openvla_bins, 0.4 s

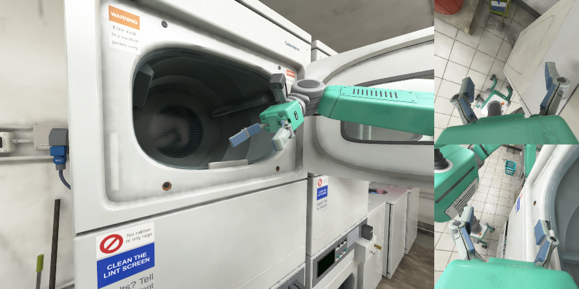R 66 -2 289, -74 55 -40, -50 -4 87, 105. L -487 455 284, -16 93 33, 37 -25 89, 116. Base. Head -17 2. Camera 1554, 0 -100 -4

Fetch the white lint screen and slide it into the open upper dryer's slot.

130 129 113 128 128 128 254 128 128 128 128 128 128 255 128 128 128 128 128
